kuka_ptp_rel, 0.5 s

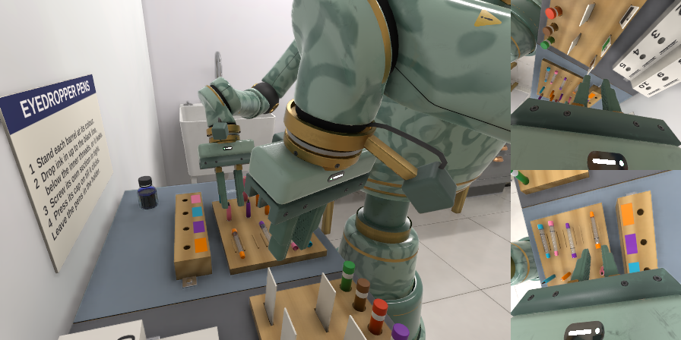R joints 36 20 -57 101 83 -97 -3, 373 -2 86, -2 42 -91, 100 3 -1, 22. L joints 20 55 -23 126 106 -114 13, 353 262 177, 8 -25 -96, 94 34 -1, 22. Torso joints 451. Base. Camera 451 496 367, -23 -89 -39, -97 25 0

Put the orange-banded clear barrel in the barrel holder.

R: PTP_REL {A1 -1.73, A2 -2.60, A3 -0.50, A4 -3.14, A5 -4.45, A6 2.26, A7 -1.81}
